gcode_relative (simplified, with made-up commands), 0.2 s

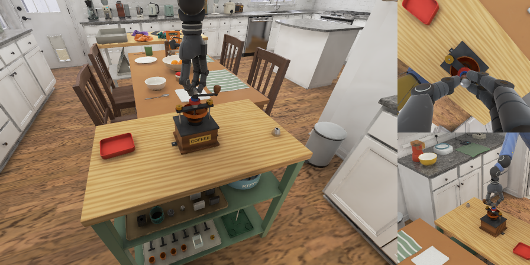R 760 -14 244, -1 0 -100, 83 -55 0, 12, tips 0 -18 176, 15 15 176, -15 18 178. Base. Head -3 38. Camera 142 -6 526, 79 -3 -62, -4 -100 0

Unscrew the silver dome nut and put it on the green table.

G91 G1 X0.1 Y0.0 Z3.0 A0.0 B0.0 C0.0 S0.1
M100 (thumb) 0.0 -2.1 0.3
M100 (index) 0.0 1.1 0.6
M100 (middle) 0.0 1.3 0.3
